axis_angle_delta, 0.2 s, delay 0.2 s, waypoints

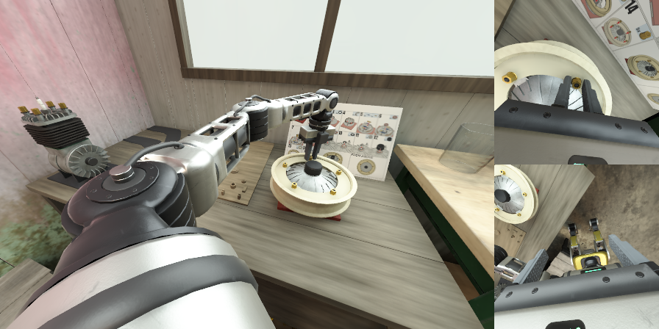R 341 25 488, 0 0 -100, 0 -100 0, 110. L 574 423 114, 0 0 -100, 96 -29 0, 21. Base. Head 60 35. Camera 85 76 452, 42 71 -57, 86 -51 0

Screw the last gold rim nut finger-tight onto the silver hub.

right position: 0.0 0.0 0.0
left position: 0.0 0.0 0.0; rotation: -0.03 -0.01 1.00 3.2; gripper: 0.0
head: -0.1 0.0
